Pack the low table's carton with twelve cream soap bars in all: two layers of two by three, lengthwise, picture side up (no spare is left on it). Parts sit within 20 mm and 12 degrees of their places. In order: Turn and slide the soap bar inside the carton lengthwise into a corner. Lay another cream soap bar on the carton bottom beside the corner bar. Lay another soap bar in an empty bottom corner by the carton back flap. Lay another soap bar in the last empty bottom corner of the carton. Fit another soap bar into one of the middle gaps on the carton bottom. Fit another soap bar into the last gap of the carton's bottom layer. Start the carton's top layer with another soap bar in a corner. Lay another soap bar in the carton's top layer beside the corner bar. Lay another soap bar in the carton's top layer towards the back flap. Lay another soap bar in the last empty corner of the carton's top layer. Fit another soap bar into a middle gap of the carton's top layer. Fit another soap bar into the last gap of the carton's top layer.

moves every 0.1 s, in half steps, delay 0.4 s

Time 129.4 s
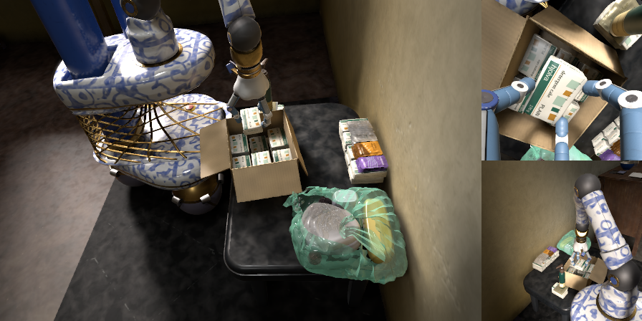C545 R494659442500600508600500509064t500455647i532519646m468519646e473532480

R504552504502500500500
R500536502
R500524500t500512498i497494499m503494499
R500512498500500500500t500504500i499498500m501497500
R500504498502500500500t500499500i501500500m499500500
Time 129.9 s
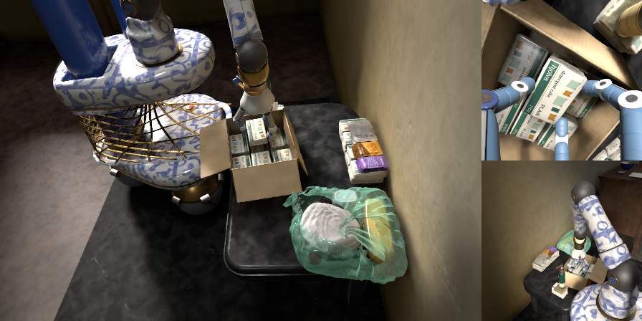C545 R497674444499599513600500509064t500455647i532519646m468519646e480543472

Rt500499500i501500500m499500500
R500500500504500500500t500498500i502500500m498501500
Ri502501500m498501500
R500500500502500502500i504502500m496502500
Rt500501499i505503500m495502500
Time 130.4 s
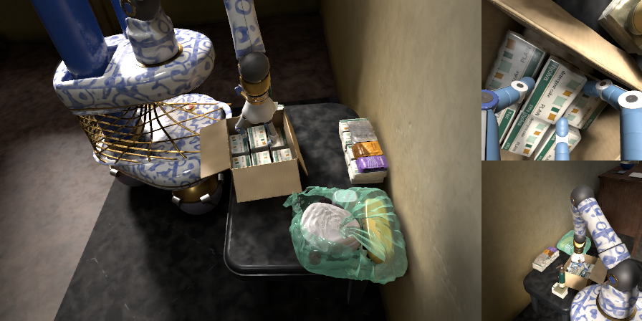C545 R497678444499599514600499509066t500453647i532520646m467520646e481545470

R500502500502500500500t500503499
Ri503501501
Rt500502500
R500498498
R496476492498500500500
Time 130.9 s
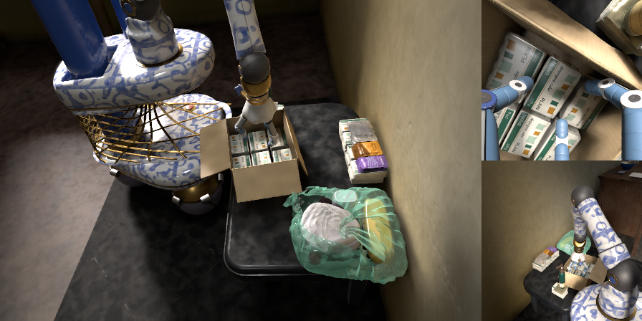C545 R497678444499599516600500509073t500452647i537522646m463521646e481546470

R491448486496500500500
R485416481492500498500
R481390475488500499500t500497500i502502500m497502501
R479382475484500499500t500492500i507504500m492505501e448428565
R481392479484500501500t500486500i512507500m488507500
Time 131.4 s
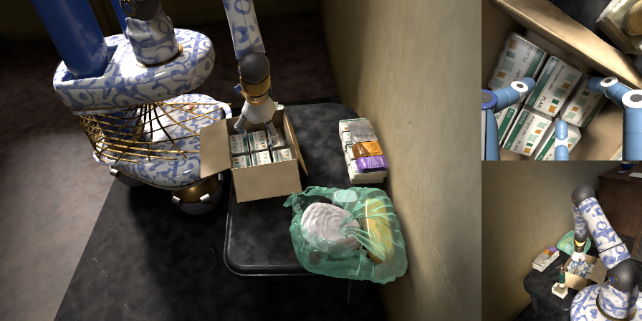C545 R496674443499599516600499509074t500455646i539522647m461522646e478541472

R487420487488500501500t500484500i514508500m486508500
R491448490490500501500
R496476494
hold
hold
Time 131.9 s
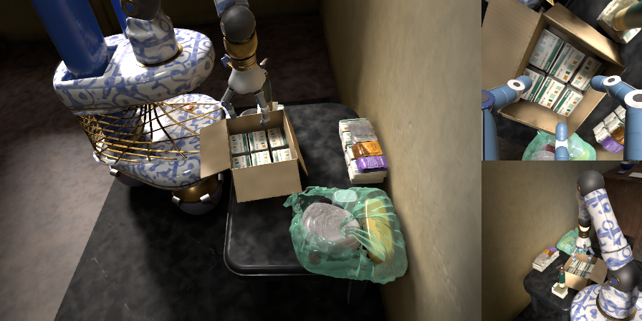C545 R492646437501600503600499509093t500445647i547527647m453527647e465524486

hold
hold
hold
hold
hold
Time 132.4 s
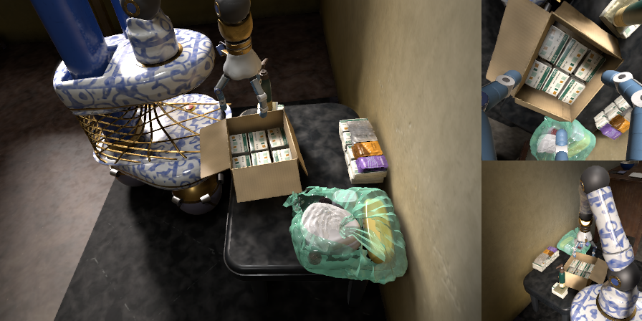C545 R491641436501600500600499509110t500436646i554531647m445531647e463523487

hold
hold
hold
hold
hold
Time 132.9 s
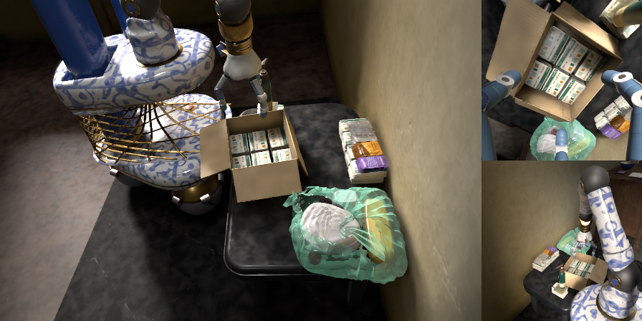C545 R491641436501600500600499509110t500436646i554531647m445531647e463523487

hold
hold
hold
hold
hold
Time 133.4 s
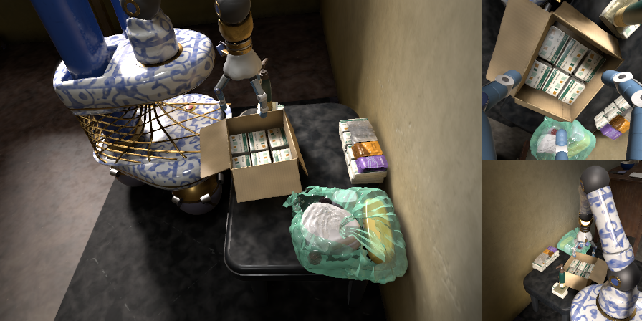C545 R491641436501600500600499509110t500436646i554531647m445531647e463523487

done
